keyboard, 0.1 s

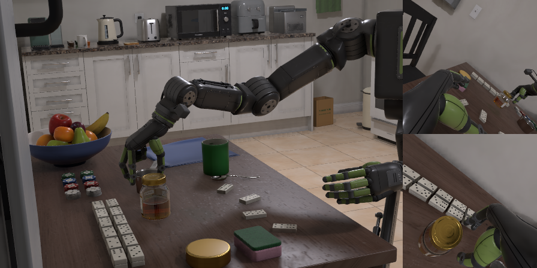R -158 417 1318, 0 100 0, -97 0 -25, 53, tips 14 10 124, 27 78 129, 5 78 128, -10 40 61, -21 39 56. L 281 399 1190, -87 19 45, 47 12 87, 96, tips 15 12 123, 21 -106 124, 4 -106 125, -13 -107 122, -28 -104 102. Camera 507, -1 24 97, 100 4 0

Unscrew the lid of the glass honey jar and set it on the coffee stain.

R> r5 z23 index -1 1 0 middle 0 3 0
